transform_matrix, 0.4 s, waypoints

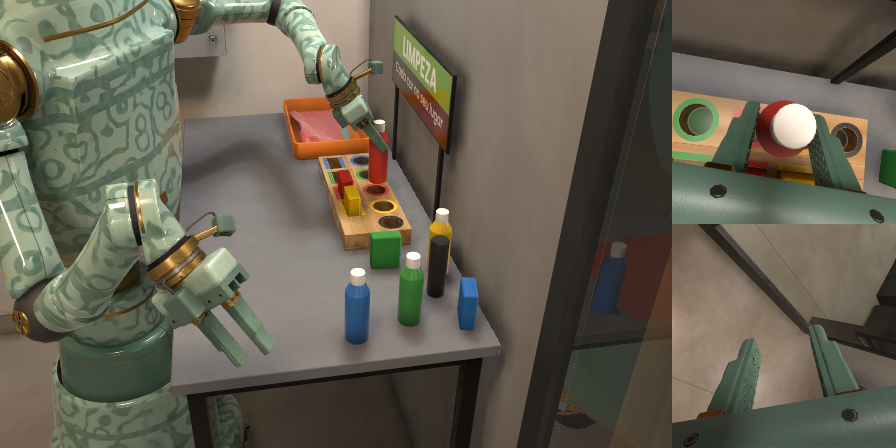R 511 -333 214, 64 0 -77, 77 -1 64, 41. L 450 385 174, 51 26 -82, 46 -89 0, 40. Base. Camera 824 -864 763, -30 80 -52, 94 35 0
right matrix: 0.005 0.766 0.643 0.511 1.000 -0.005 -0.001 -0.333 0.002 0.643 -0.766 0.214; gripper: 0.041
left matrix: 0.726 0.457 0.514 0.450 0.376 -0.889 0.260 0.385 0.576 0.005 -0.817 0.174; gripper: 0.040
base: 0.000 0.000 0.000

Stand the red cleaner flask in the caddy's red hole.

right matrix: 0.005 0.766 0.643 0.512 1.000 -0.005 -0.002 -0.333 0.002 0.643 -0.766 0.214
left matrix: 0.717 0.477 0.508 0.439 0.393 -0.879 0.271 0.411 0.575 0.005 -0.818 0.148; gripper: 0.036
